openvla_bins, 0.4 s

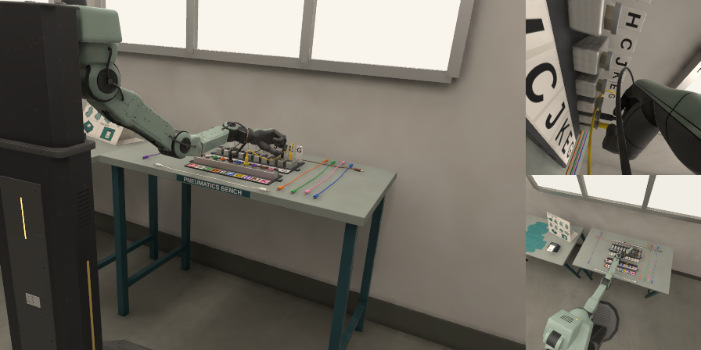R 97 -103 1850, 83 52 -20, 46 -43 78, 11, tips 22 35 129, 23 77 131, 7 53 92, -13 48 79. Base. Camera 1400, 7 -95 -31

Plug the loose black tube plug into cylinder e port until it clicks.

114 112 129 128 128 128 27 128 127 128 128 129 128 128 128 128 128 128 128 128 128 128
